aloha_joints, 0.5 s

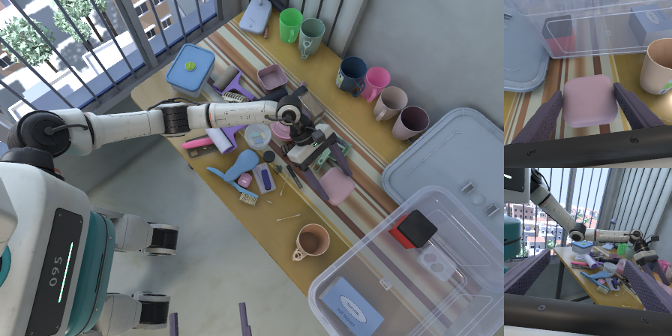R joints 24 26 -8 102 -64 90 -62, 393 -66 264, -20 98 -7, 98 20 5, 128. L joints 43 29 -15 62 -111 65 -49, 698 271 91, 58 -53 -62, -67 -74 -1, 88. Torso joints 318. Camera 473 9 986, -1 31 -95, 100 6 0
[0.752, 0.510, -0.262, 1.089, -1.938, 1.129, -0.849, 0.69, 0.417, 0.447, -0.135, 1.781, -1.109, 1.565, -1.085, 1.00, 0.318]

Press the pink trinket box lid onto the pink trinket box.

[0.511, 0.720, -0.118, 1.486, -2.069, 1.100, -0.410, 0.61, 0.420, 0.447, -0.134, 1.782, -1.108, 1.564, -1.081, 1.00, 0.316]
